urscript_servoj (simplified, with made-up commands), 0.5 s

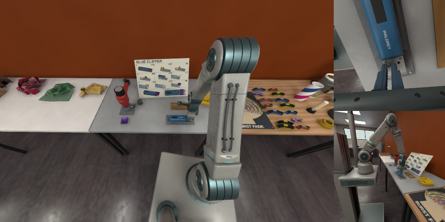R joints -12 33 -2 126 2 21 100, 451 72 40, 0 0 -100, 100 -3 0, 7. Torso joints 548. Base. Camera -4 162 730, 58 9 -81, 16 -99 0
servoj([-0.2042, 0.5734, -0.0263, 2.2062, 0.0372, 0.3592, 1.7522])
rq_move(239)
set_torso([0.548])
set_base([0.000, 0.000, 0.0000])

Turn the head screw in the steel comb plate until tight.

servoj([-0.2199, 0.5721, -0.0431, 2.2082, 0.0636, 0.3597, 1.8711])
rq_move(204)
set_base([0.000, 0.000, -0.0004])
